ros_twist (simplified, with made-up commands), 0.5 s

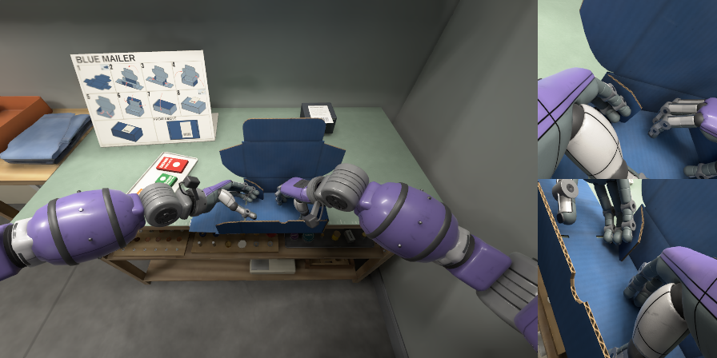R 467 -62 17, 0 0 -100, 76 65 0, 62, tips 15 9 124, 21 87 125, 4 85 125, -12 87 121. L 465 43 52, -15 -87 -47, -95 -1 30, 75, tips 15 -2 125, 21 -91 126, 4 -92 125, -13 -93 122. Base. Head 0 50. Camera 159 0 519, 64 0 -77, 0 -100 0

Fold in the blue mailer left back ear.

right_twist: {linear: {x: 0.000, y: 0.000, z: 0.000}, angular: {x: 0.00, y: 0.00, z: 0.00}}
right_gripper: {position: 0.056}
right_thumb: {thumb_x: -0.001, thumb_y: -0.014, thumb_z: 0.001}
right_index: {index_x: 0.000, index_y: 0.003, index_z: 0.000}
right_middle: {middle_x: 0.000, middle_y: 0.003, middle_z: 0.000}
right_ring: {ring_x: 0.000, ring_y: 0.000, ring_z: 0.000}
left_twist: {linear: {x: -0.026, y: 0.092, z: 0.008}, angular: {x: -0.05, y: 0.16, z: -0.11}}
left_gripper: {position: 0.075}
left_thumb: {thumb_x: 0.000, thumb_y: 0.000, thumb_z: 0.000}
left_index: {index_x: 0.000, index_y: 0.000, index_z: 0.000}
left_middle: {middle_x: 0.000, middle_y: 0.002, middle_z: 0.000}
left_ring: {ring_x: 0.000, ring_y: 0.000, ring_z: 0.000}
cmd_vel: {linear: {x: 0.000, y: 0.000}, angular: {z: 0.000}}
head: {pan: 0.00, tilt: 0.00}
